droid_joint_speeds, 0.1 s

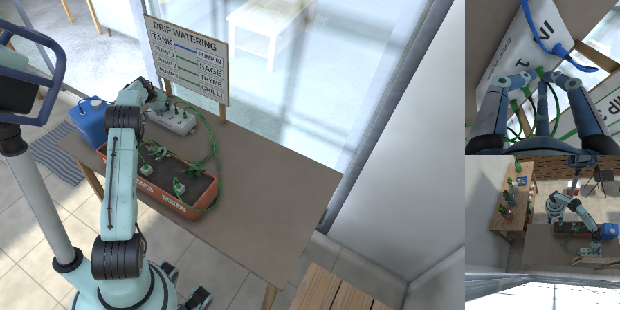R joints -40 49 61 -38 35 52, 612 442 874, 56 12 -82, 81 17 57, 11, tips 0 -20 147, 9 5 147, -9 5 147. Torso joints 192. Base. Camera -136 -432 1855, 53 35 -77, 55 -83 0

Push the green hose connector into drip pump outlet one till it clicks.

[0.00, 0.02, -0.01, -0.01, -0.01, 0.01, 1.00, 0.000, 0.000, 0.000, 0.033, 0.029, 0.021, -0.041, 0.018, 0.020, 0.000, 0.000, 0.000, 0.00]
